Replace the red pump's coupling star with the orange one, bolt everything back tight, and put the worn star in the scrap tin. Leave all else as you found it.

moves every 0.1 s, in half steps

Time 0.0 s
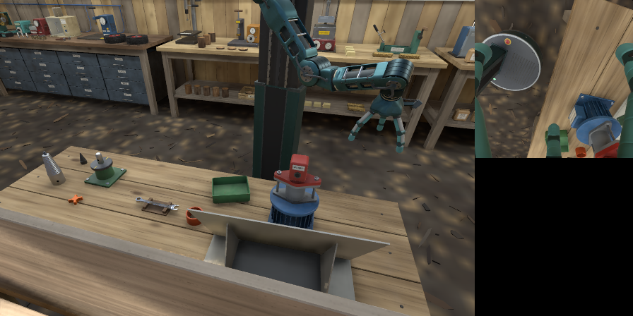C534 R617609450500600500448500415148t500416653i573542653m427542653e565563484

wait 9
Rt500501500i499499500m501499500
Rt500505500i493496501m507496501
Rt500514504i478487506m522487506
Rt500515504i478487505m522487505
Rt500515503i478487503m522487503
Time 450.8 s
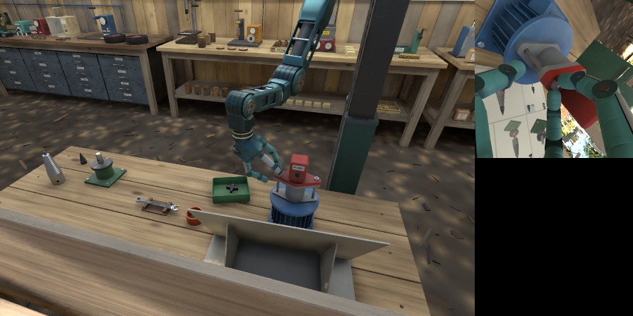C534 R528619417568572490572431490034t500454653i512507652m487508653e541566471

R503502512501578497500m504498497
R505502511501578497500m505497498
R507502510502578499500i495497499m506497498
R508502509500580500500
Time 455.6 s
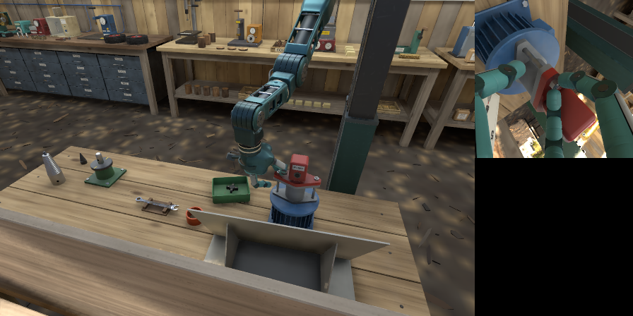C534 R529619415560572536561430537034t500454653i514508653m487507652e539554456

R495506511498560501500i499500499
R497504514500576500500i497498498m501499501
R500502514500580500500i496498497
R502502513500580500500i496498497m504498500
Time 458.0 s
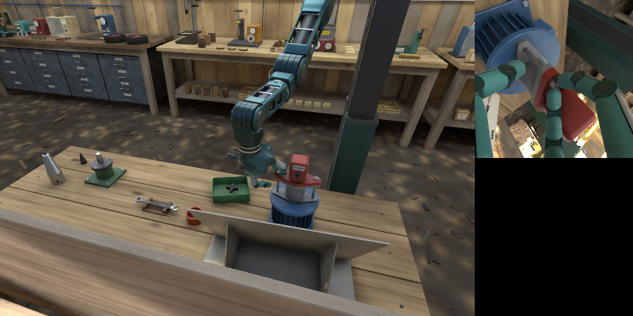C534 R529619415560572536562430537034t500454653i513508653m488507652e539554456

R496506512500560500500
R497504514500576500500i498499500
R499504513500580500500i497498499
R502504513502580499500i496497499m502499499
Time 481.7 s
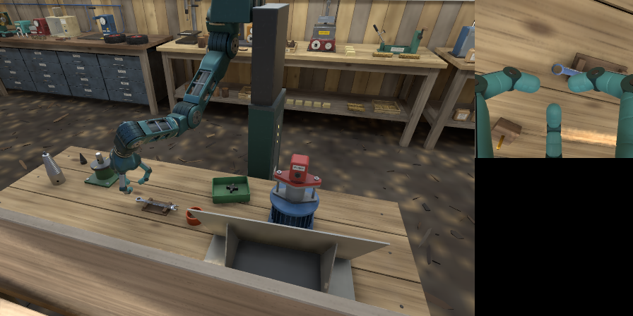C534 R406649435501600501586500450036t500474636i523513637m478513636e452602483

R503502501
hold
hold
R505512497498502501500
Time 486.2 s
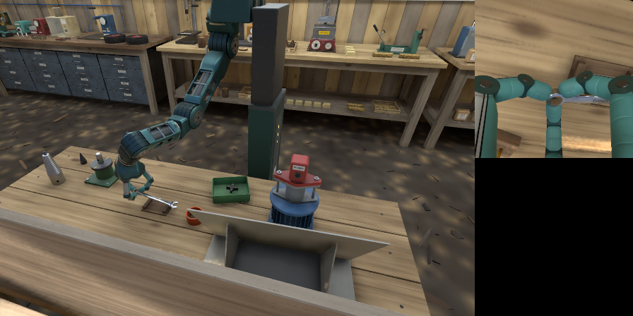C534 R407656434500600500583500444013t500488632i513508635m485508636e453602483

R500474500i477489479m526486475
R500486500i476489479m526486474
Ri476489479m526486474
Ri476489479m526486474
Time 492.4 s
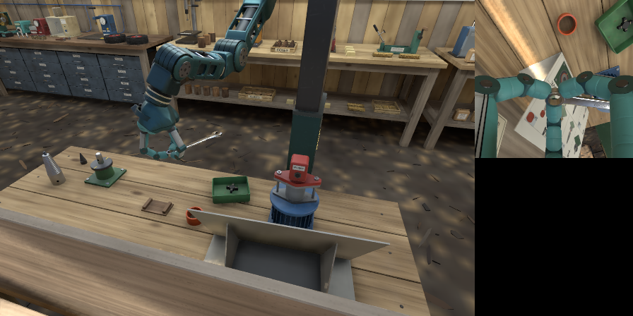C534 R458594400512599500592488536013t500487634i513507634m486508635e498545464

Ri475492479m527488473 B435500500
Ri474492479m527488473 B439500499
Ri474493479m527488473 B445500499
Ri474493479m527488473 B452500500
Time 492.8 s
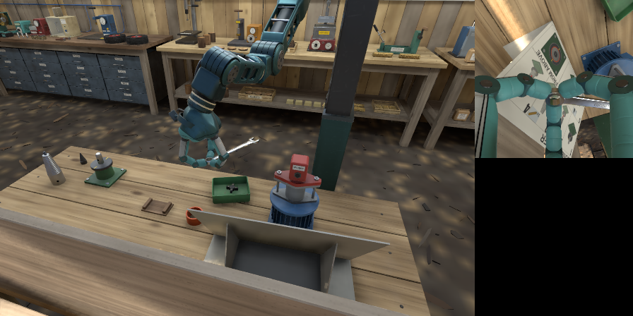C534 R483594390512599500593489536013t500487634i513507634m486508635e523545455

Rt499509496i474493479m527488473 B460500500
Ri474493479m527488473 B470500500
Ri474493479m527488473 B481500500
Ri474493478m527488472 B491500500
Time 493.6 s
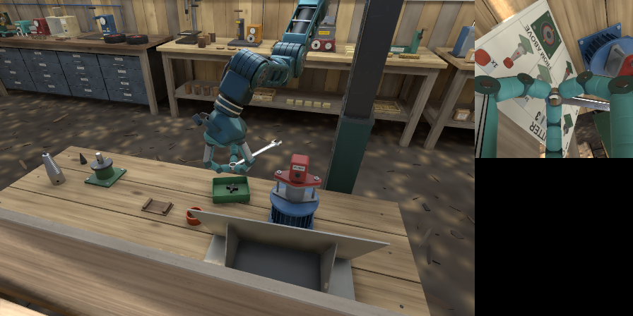C534 R496594386513599500592488536013t500487635i513507634m486508635e536545450

Ri474493479m527488473
Ri474493479m527488473
Ri474493479m527488473
Rt499509495i474493479m527488473
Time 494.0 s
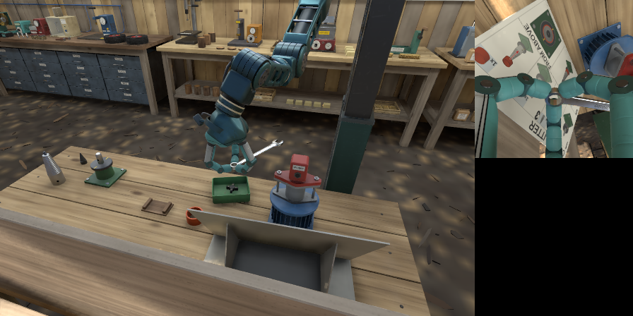C534 R497594385512599500592489536013t500487635i513507634m486508635e536545450

Ri474493479m527488473
R500502500i474493479m527488473
R501524502i474493479m527488473
R501554502i474493479m527488473
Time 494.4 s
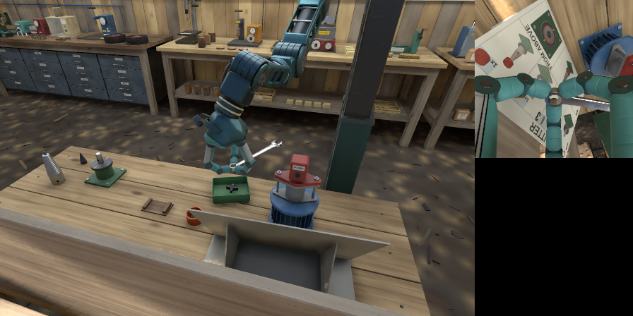C534 R496595385512599500592489536013t500487635i513507634m486508635e536545450

R501572504t499509495i474493479m527488473
R499572503t499509495i474494479m527488473
R499548503t499509495i474494479m527488474
R498516501t499509495i474494479m527488474
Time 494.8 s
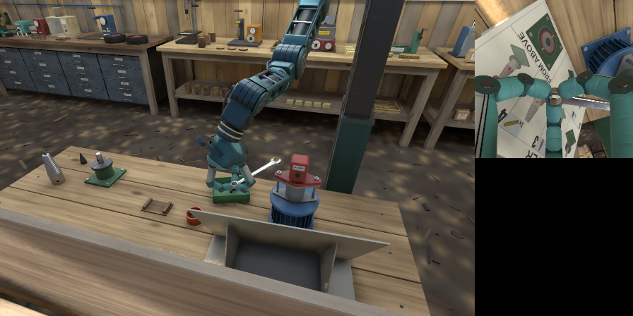C534 R496610386513599500592488536013t500487635i513507634m486508635e536546451

Rt499509495i474494479m527488473
R501498502t499509495i474494479m527488473
Rt499509495i474494479m527488473
Ri474494479m527488474
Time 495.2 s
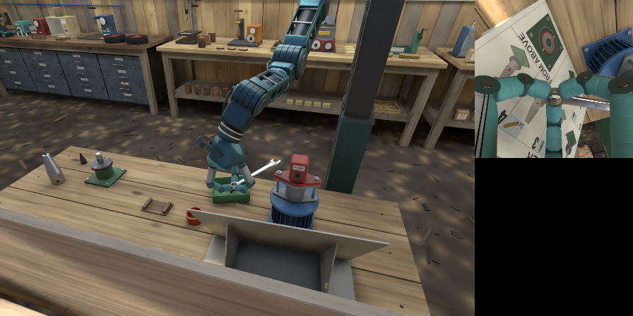C534 R496610386512599500592489536013t500487635i513507634m486508635e537546451

R501510502501498504500i474494479m527488474
R505524504500498507500i474494479m527488474
R509532506499498510500i474494479m527488473
R509532506499498510500i474494479m527488473
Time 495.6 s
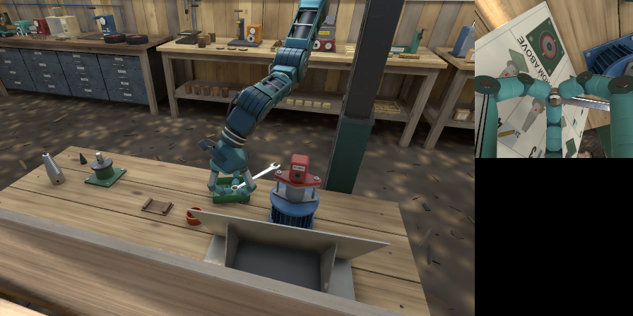C534 R497615387508600500592493537013t500487635i513507634m486508635e539550452

R507532507499498510500i474494479m527488474
R507532507499498510500i474494479m527488474
R505522504t499508495i474494479m527488474
R501508502499500503500i474494479m527488473
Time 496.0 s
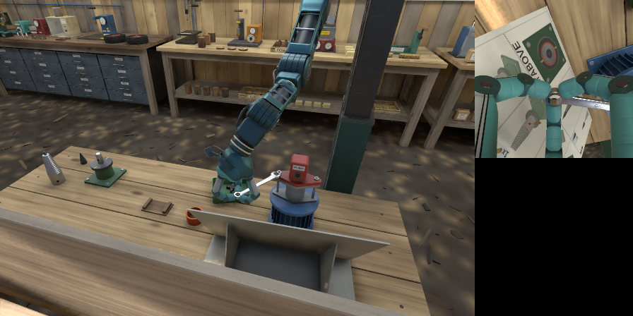C534 R498621388501600500592499539013t500487635i513507634m486508635e542553454

Rt499508495i474494479m527488474
Rt499508495i474494479m527488474
Rt499508495i474494479m527488473
R502500503t499508495i474494479m527488473
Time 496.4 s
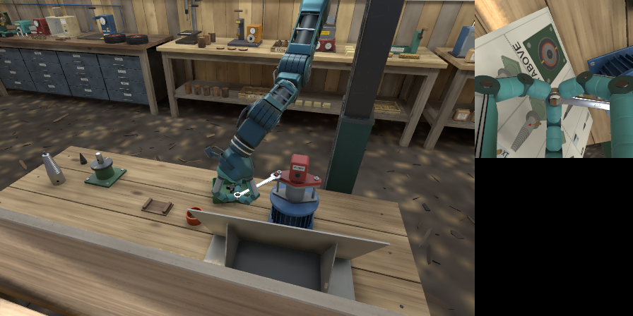C534 R498621388500600499592500539013t500487634i513507634m486508635e542554455

R504502507t499508495i474494479m527488473
Rt499508495i474494479m527488473
Rt499508495i474494479m527488473
Rt499508495i474494479m527488473
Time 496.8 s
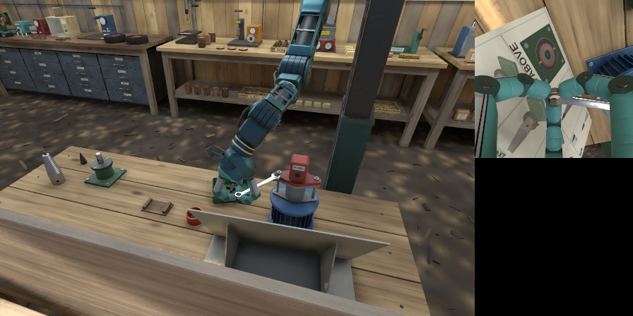C534 R499621389501600499592500538013t500487634i513507634m486508635e543555455

Rt499508495i474494479m527488473
Ri474494479m527488473
Ri474494479m527488473
Ri474494479m527488473
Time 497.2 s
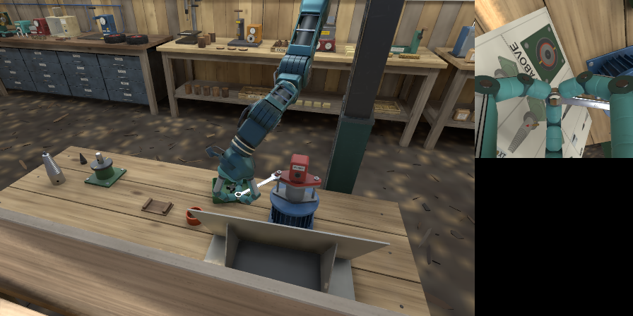C534 R499621389501600499592500539013t500487634i513507634m486508635e543555455

R500498500t499508496i474494480m527488474
R501498502t499508496i474494480m527489474
R503498505i474494479m527489473
R506500508t499508495i474494479m527489473
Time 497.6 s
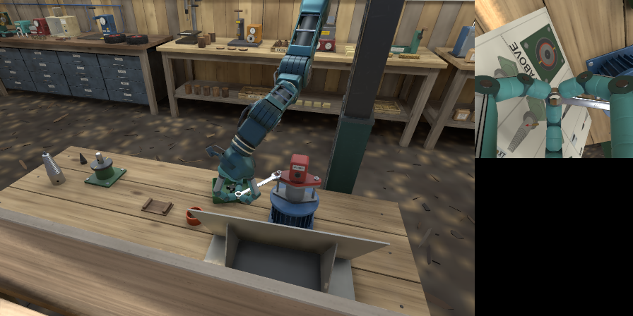C534 R499621389501600499592500538013t500487634i513507634m486508635e543555456

R506500508t499508495i474494479m527489473
R506500508t499508495i474494479m527489474
R508500512t499508495i474494479m527489474
R507498510t499508496i474494480m527489474
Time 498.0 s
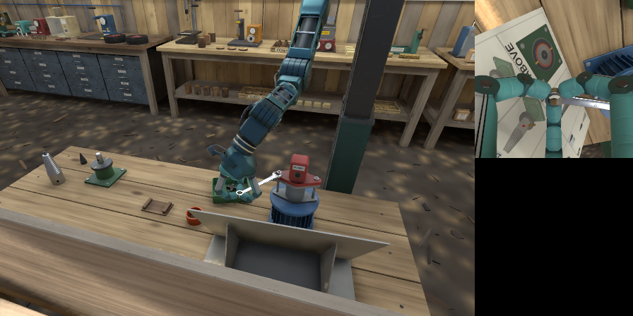C534 R500621390501600499592500538013t500487634i513507634m486508634e544558458

R507498510t499508496i474494480m527489474
Rt499508496i474494480m527489474
Rt499508495i474494479m527489474
R500500500t499508495i474494479m527489474
Rt499508495i474494479m527489474
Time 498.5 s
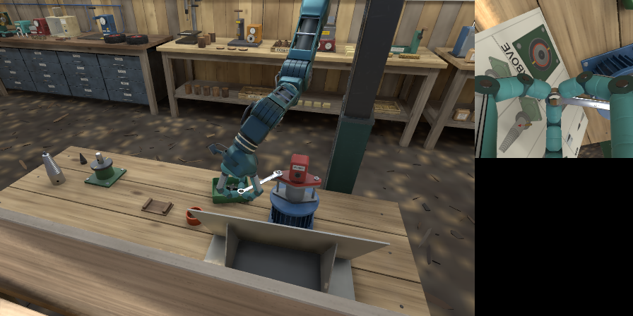C534 R501621392501600499592500539013t500487634i513507634m486508634e544559459

Rt499508496i474494479m527489474
R491498516501512502500t499508496i474494479m527489474
R481498532501526502500t499508496i474494479m527489474
R476500543502536499500t499508495i474494479m527489474
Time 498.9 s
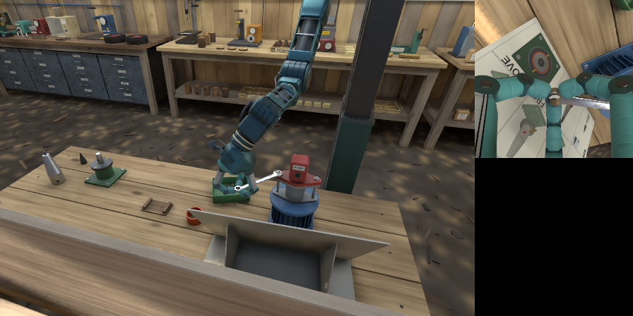C534 R498621396500600500596500527013t500487634i513507634m486508634e544560460

R476500547502538499500t499508495i474494479m527489474
R479500548500538500500t499508495i474494479m527489474
R483500547500538500500t499508496i474494479m527489474
R487498549500536500500t499508496i474494479m527489474
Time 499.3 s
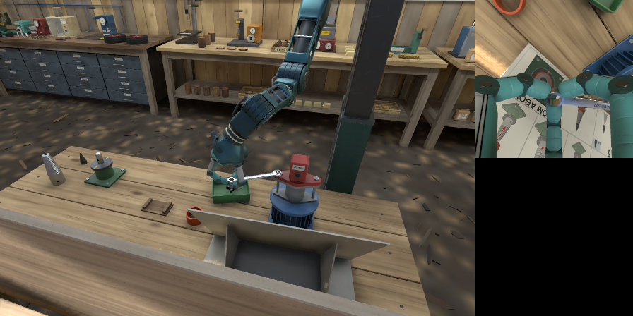C534 R493621406500600499600500498013t500487634i513507634m486508634e543562464

R490498550502536499500t499508496i474494480m527489474
R494500552502538499500t499508495i474494479m527489474
R497500550503538501500t499508495i474494479m527489474
R501500552503536501500t499508495i474494479m527489474
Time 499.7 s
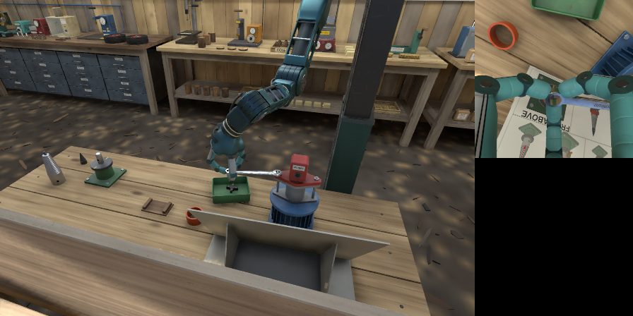C534 R492621417500600500596500470013t500487634i513507634m486508634e543565468

R504498553500536500500t499508496i474494479m527489474
R508498552500538500500t499508496i474494479m527489474
R512500550502538499500t499508495i474494479m527489474
R514500551502536499500t499508495i474494479m527489474
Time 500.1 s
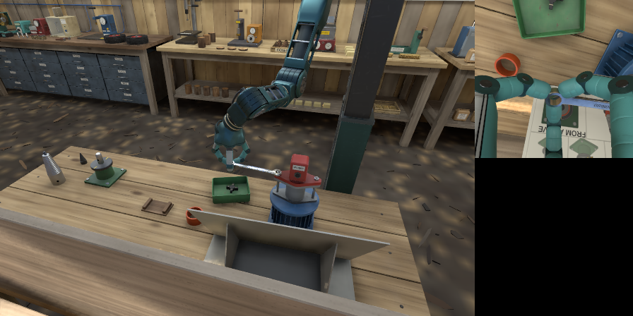C534 R494621428500600500583500445013t500487634i513507634m486508634e544569473

R518500548502536499500t499508495i474494479m527489474
R522500548502538499500t499508496i474494479m527489474
R524498544502536499500t499508496i474494479m527489474
R518500531500524500500t499508495i475494479m528489474
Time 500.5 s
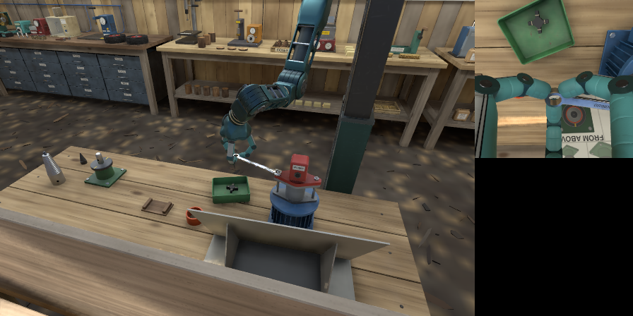C534 R497621437500600500568500426013t500487634i513507634m486508634e546572478

Rt499508495i475494479m528489474
Rt499508495i475494479m528489474
R500498500t499508496i475494480m528489474
Rt499508496i475494480m528489474
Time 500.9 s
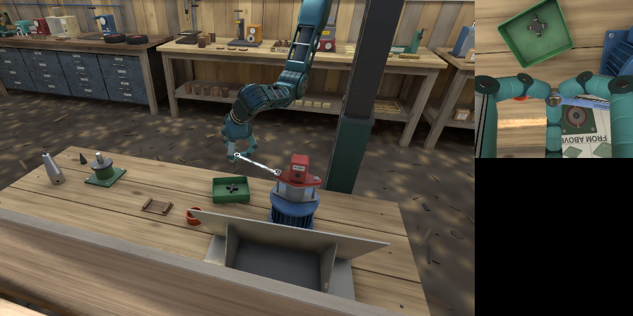C534 R498621438500600500564500423013t500487634i513507634m486508634e547573479

R499498498499496498500t499508495i475494479m528489474
R497498495500494500500t499508495i474494479m528489474
R496498493500494500500t499508495i475494479m528490474
R496500493500494500500t499508495i474494479m528490474
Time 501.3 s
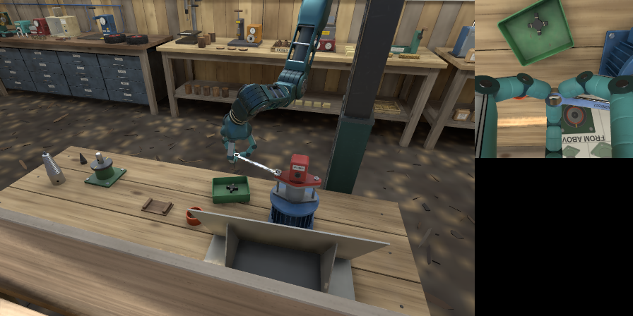C534 R498621437500600500566500425013t500487634i513507634m486508634e546572478

R493500497t499508495i475494479m528490474
R490498499500496500500t499508495i475494479m528490474
R483496504t499508496i474494480m528490475
R474496505t499508496i475494479m528490474
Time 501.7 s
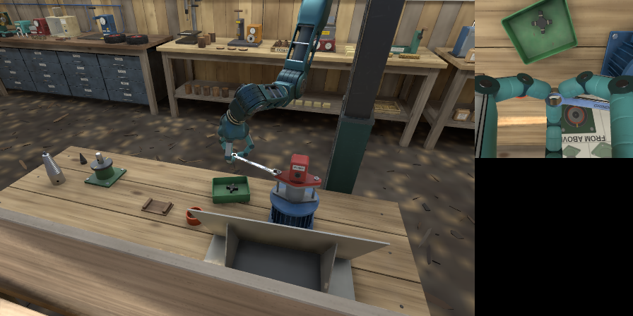C534 R495621437500600501568501427013t500487634i513508634m486508634e545572478

R468494485499486498500t499508496i475494479m528490474
R466492456499466498500t499508495i475494479m528490474
R470494436498454501500t499508495i475494479m528490474
R477496426498450501500t499508495i475494479m528490474
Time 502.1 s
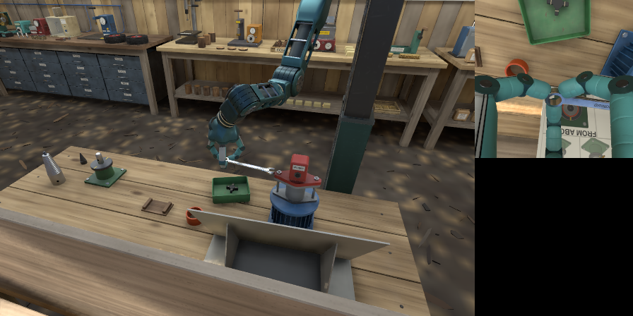C534 R488620428500600500584500446013t500487634i513508634m486508634e541568473

R487498422500448500500t499508496i475494480m528490474
R495498420498448501500t499508496i475494480m528490474
R503498421498448501500t499508496i475494480m528490474
R510498421498448501500t499508495i475494479m528490474
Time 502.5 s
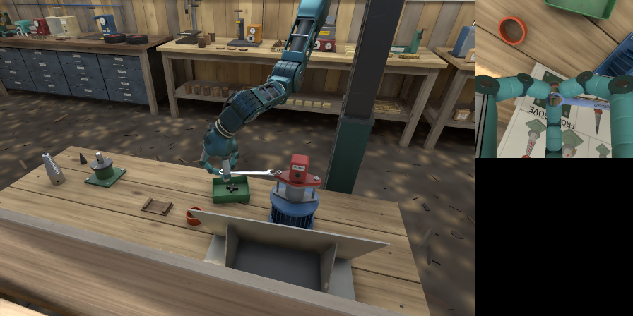C534 R487620411500600501598500483013t500487634i513508634m486508634e539561464

R516500427497452499500t499508495i475494479m528490474
R522500435497456499500t499508496i475494480m528490475
R524500446500460500500t499508496i475494480m528490474
R526500452500464500500t499508496i475494480m528490474
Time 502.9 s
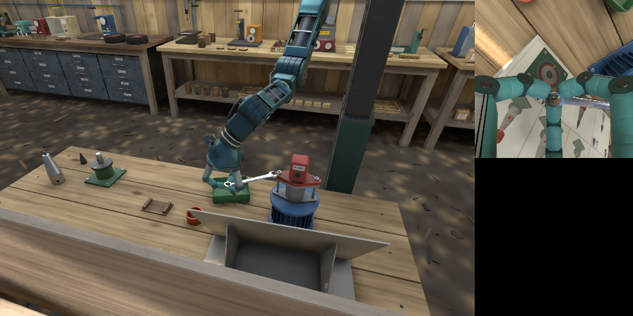C534 R492620397500600501599500515013t500487634i513508634m486508634e540556458

R518498469497476499500t499508495i475494479m528490474
Rt499508495i475494479m528490474
Rt499508496i475494480m528490475
Rt499508496i475494480m528490474
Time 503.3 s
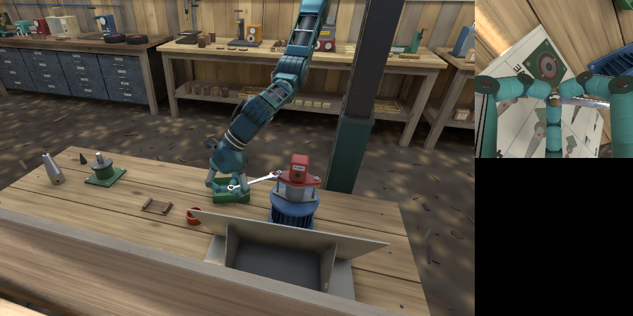C534 R494620394500600500597500522013t500487634i513508634m486508634e541555457

Rt499508496i475494480m528490474
R504504502t499508496i475494480m528490475
R506506506t499508496i475494480m528490475
R506504506t499508495i475494479m528490474
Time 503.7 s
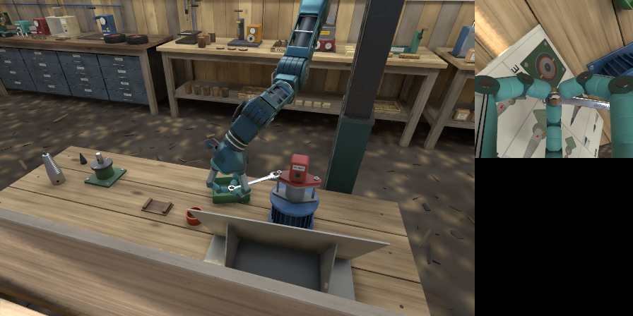C534 R494621395500600500598500522013t500487634i513508634m486508634e541556458

Rt499508495i475494479m528490474
Rt499508496i475494480m528490475
Rt499508496i475494480m528490474
Rt499508496i475494480m528490474
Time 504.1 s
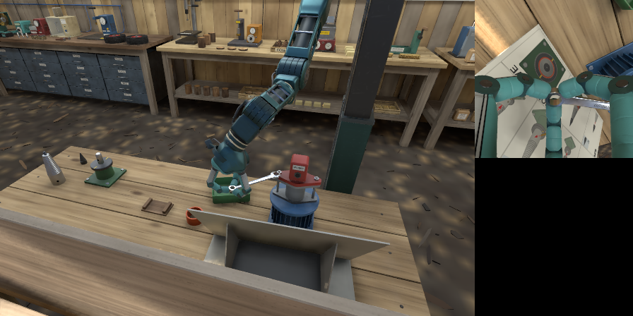C534 R494621395500600499598500522013t500487634i513508634m486508634e542557458

Rt499508496i475494480m528490475
R499498498t499508496i475494480m528490475
R501498502t499508496i475494480m528490475
R505498504t499508495i475494479m528490474
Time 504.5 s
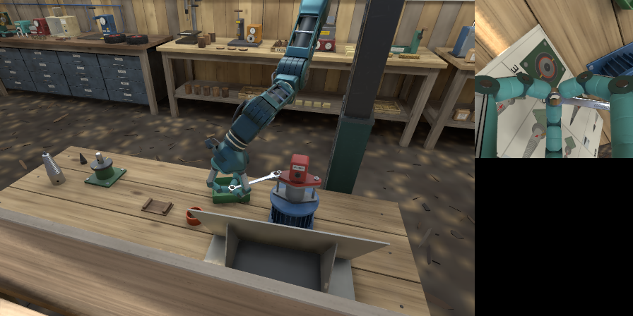C534 R494621395500600499598500522013t500487634i513508634m486508634e541557458

R506500506t499508495i475494479m528490474
R506500506t499508496i475494480m528490475
R507500507t499508496i475494480m528491475
R509500511t499508496i475494480m528490475
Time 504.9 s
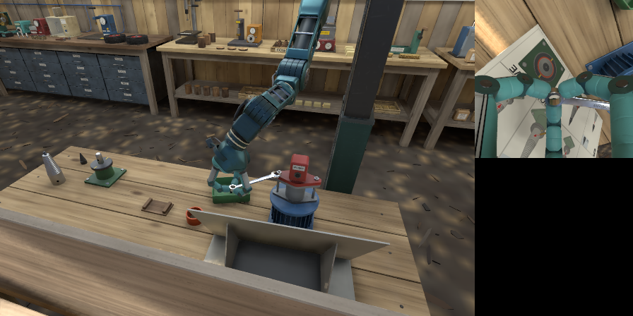C534 R495620396500600499598500522013t500487635i513507634m486508635e542558459

R512502511t499508495i475494480m528490474
R516502513t499508495i475494480m528490474
Rt499509495i475494480m528491474
Rt499509495i475494480m528490474
Rt499509495i476494480m528490474
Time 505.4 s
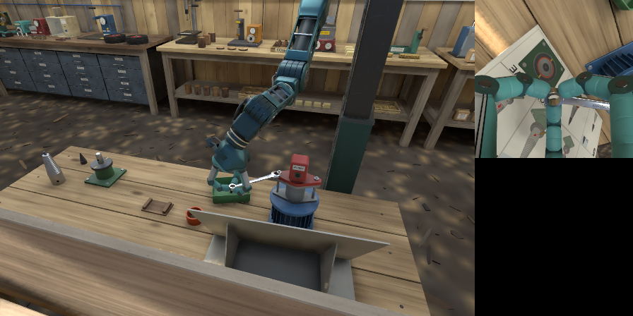C534 R495620396500600499598500522013t500486635i513507634m486508634e543559460

Rt499509495i476494480m528490474
Rt499509495i476494480m528490474
R511504505t499509495i476494481m528490475
R504504499t499509495i476494481m528490475
R503502501t499509495i476494481m528491475
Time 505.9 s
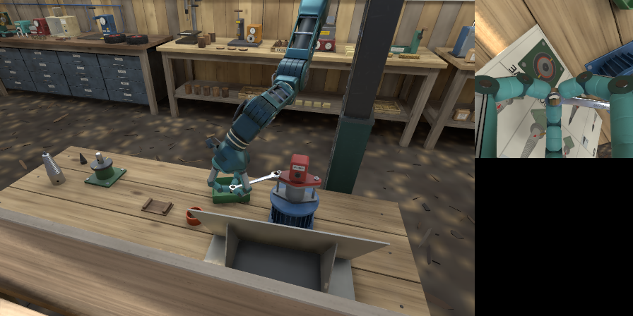C534 R495620396500600500598500522013t500487634i513507634m486508634e542558459

R503500501t499508495i475494480m528491474
R505502504t499508495i475494480m528491474
R506502506t499508495i475494480m528491474
R508502509t499508496i475494481m528491475
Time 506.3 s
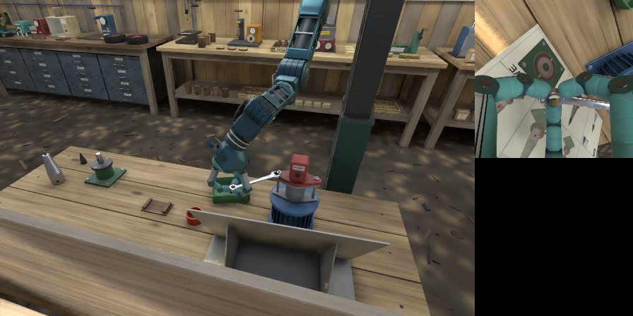C534 R495620396500600499598500522013t500487634i513507634m486508634e542558459

R511500509t499508496i475494481m528491475
R515500512t499508495i475494480m528491474
R510498508t499508495i475494480m528491475
R507500507t499508495i475494480m528491475
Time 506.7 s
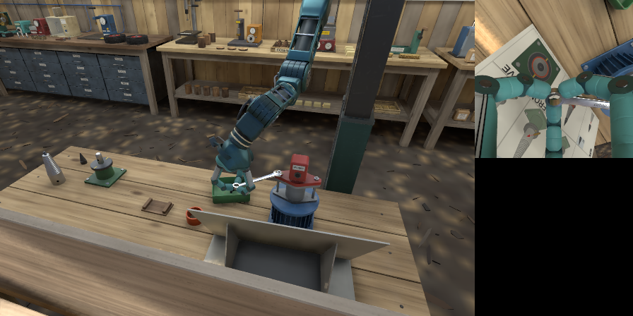C534 R497621398500600499598500522013t500487634i513507634m486508634e544560461

R503500505t499508496i475494480m528491475
R502500503t499508496i475494480m528491475
Rt499508496i475494480m528491475
Rt499508495i475494480m528491475
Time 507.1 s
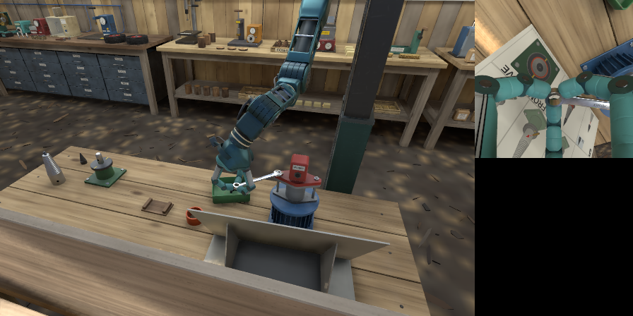C534 R497621398500600499598500522013t500487634i513507634m486508634e544561462

Rt499508495i475494480m528491475
R502500503t499508495i475494480m528491475
R496502515502512499500t499508495i475494480m528491475
R486500533503526501500t499508496i475494480m528491475
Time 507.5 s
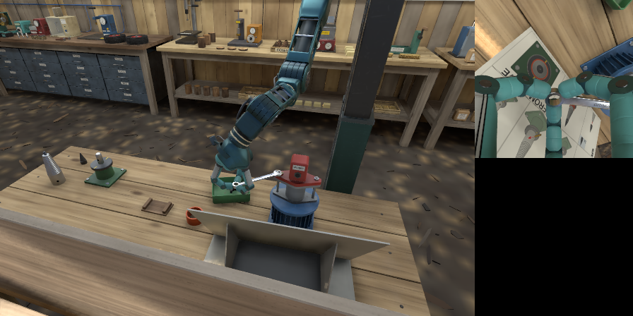C534 R497621400500600500599500517013t500487634i513507634m486508634e544561462

R484500544503534501500t499508496i475494480m528491475
R483500547500534500500t499508496i475494480m528491475
R491500533500524500500t499508495i475494480m528491475
R495500518t499508495i475494480m528491475
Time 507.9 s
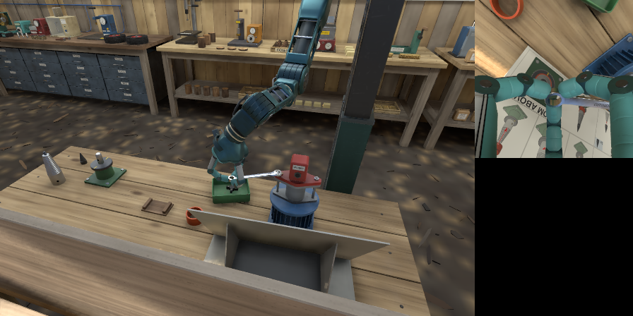C534 R494621407500600500600500497013t500487634i513507634m486508634e543563464

Rt499508495i475494480m528491475
R501500504t499508495i475494480m528491475
R501498504502502499500t499508495i475494480m528491475
R497498521500514500500t499508495i475494480m528491475
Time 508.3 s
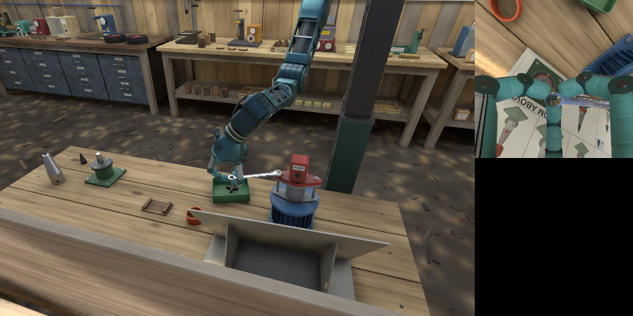C534 R494620407500600500600500495013t500487634i513507634m485508634e543563464

R492500539500526500500t499508496i475494480m528491475
R493500536500524500500t499508496i475494480m528491475
R496498519t499508496i475494480m528491475
Rt499508495i475494480m528491475
